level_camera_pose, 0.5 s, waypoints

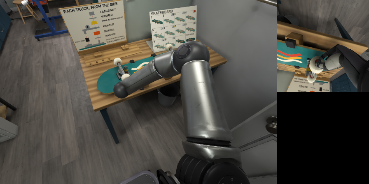R -66 531 490, 11 15 98, -29 95 -11, 4, tips 13 26 105, 14 49 106, 5 37 62, -9 33 55. Base. Head -25 52. Camera 635, 0 79 62, 100 0 0
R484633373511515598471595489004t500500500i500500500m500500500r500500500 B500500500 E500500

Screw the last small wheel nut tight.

R484633373508522597459590484000t503529488i505474487m500500496r500500497
